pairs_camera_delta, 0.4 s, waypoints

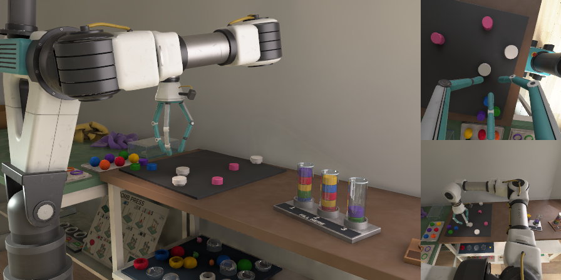R -117 29 1299, 1 98 21, -91 9 -40, 41, tips 0 -27 199, 23 13 199, -23 13 199. Base. Camera 388, 0 -98 -21

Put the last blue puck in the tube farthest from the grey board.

position x=-68 y=+20 z=+67 rotation rx=+0.5 ry=+0.4 rz=+0.3 grip=+1 thumb thumb_x=+0 thumb_y=+1 thumb_z=+0 index index_x=-1 index_y=+0 index_z=+0 middle middle_x=+0 middle_y=-1 middle_z=+0 | base forward=+0 left=+0 turn_left=+0.0
